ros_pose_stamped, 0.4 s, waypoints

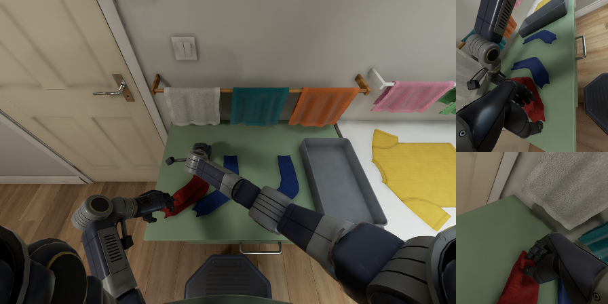R 578 130 823, 13 0 -99, 99 4 13, 13, tips 15 32 125, 21 60 125, 4 60 125, -13 60 122, -28 61 109. L 304 235 888, 0 0 -100, -62 79 0, 46, tips 15 -16 124, 21 -77 125, 4 -77 125, -13 -78 122, -28 -80 109. Base. Head 0 55. Camera 105 1 1559, 57 0 -82, 0 -100 0
right_pose: {position: {x: 0.5782, y: 0.1297, z: 0.8232}, orientation: {x: 0.693, y: 0.718, z: 0.045, w: 0.046}}
right_gripper: {position: 0.0132}
right_thumb: {thumb_x: 0.0151, thumb_y: 0.0319, thumb_z: 0.1246}
right_index: {index_x: 0.0212, index_y: 0.0603, index_z: 0.1254}
right_middle: {middle_x: 0.0041, middle_y: 0.0600, middle_z: 0.1249}
right_ring: {ring_x: -0.0127, ring_y: 0.0602, ring_z: 0.1217}
right_little: {little_x: -0.0278, little_y: 0.0611, little_z: 0.1095}
left_pose: {position: {x: 0.3039, y: 0.2347, z: 0.8876}, orientation: {x: 0.325, y: -0.946, z: 0.001, w: 0.001}}
left_gripper: {position: 0.0464}
left_thumb: {thumb_x: 0.0152, thumb_y: -0.0160, thumb_z: 0.1244}
left_index: {index_x: 0.0211, index_y: -0.0773, index_z: 0.1255}
left_middle: {middle_x: 0.0039, middle_y: -0.0774, middle_z: 0.1252}
left_ring: {ring_x: -0.0126, ring_y: -0.0778, ring_z: 0.1217}
left_little: {little_x: -0.0277, little_y: -0.0801, little_z: 0.1095}
base: {forward: 0.0000, left: 0.0000, turn_left: 0.000}
head: {pan: 0.000, tilt: 0.961}

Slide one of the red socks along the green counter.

right_pose: {position: {x: 0.5844, y: 0.1302, z: 0.8238}, orientation: {x: 0.694, y: 0.719, z: 0.019, w: 0.020}}
right_gripper: {position: 0.0237}
right_thumb: {thumb_x: 0.0154, thumb_y: 0.0276, thumb_z: 0.1239}
right_index: {index_x: 0.0206, index_y: 0.0666, index_z: 0.1253}
right_middle: {middle_x: 0.0041, middle_y: 0.0662, middle_z: 0.1250}
right_ring: {ring_x: -0.0127, ring_y: 0.0673, ring_z: 0.1217}
right_little: {little_x: -0.0278, little_y: 0.0690, little_z: 0.1095}
left_pose: {position: {x: 0.3038, y: 0.2346, z: 0.8877}, orientation: {x: 0.325, y: -0.946, z: 0.001, w: 0.001}}
left_gripper: {position: 0.0463}
left_thumb: {thumb_x: 0.0155, thumb_y: -0.0162, thumb_z: 0.1244}
left_index: {index_x: 0.0211, index_y: -0.0774, index_z: 0.1255}
left_middle: {middle_x: 0.0040, middle_y: -0.0775, middle_z: 0.1252}
left_ring: {ring_x: -0.0126, ring_y: -0.0780, ring_z: 0.1217}
left_little: {little_x: -0.0276, little_y: -0.0800, little_z: 0.1087}
base: {forward: 0.0002, left: 0.0003, turn_left: 0.000}
